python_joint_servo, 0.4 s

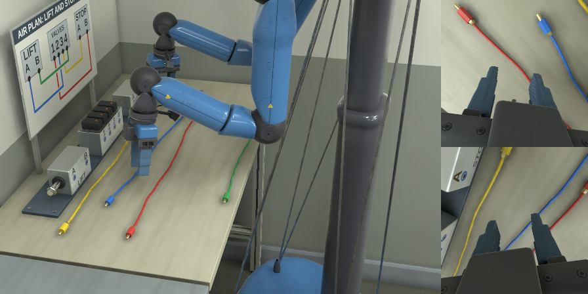R joints -22 19 94 -5 -107 59, 534 -49 115, 13 -4 -99, -62 -78 -5, 45. L joints 26 -7 126 -9 -112 20, 349 381 114, 4 17 -98, 76 -64 -8, 45. Torso joints 775. Base. Camera -397 1483 925, 37 -78 -50, -90 -43 0
right.servo_j([-0.390, 0.326, 1.643, -0.088, -1.859, 1.031])
right.gripper.move(0.045)
left.servo_j([0.452, -0.122, 2.192, -0.151, -1.952, 0.348])
left.gripper.move(0.045)
torso.move(0.775)
base.move(0.000, 0.000, 0.000)

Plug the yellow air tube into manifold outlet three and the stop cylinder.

right.servo_j([-0.352, 0.353, 1.594, -0.124, -1.809, 1.204])
right.gripper.move(0.038)
left.servo_j([0.470, 0.027, 2.016, -0.223, -1.896, 0.595])
left.gripper.move(0.038)
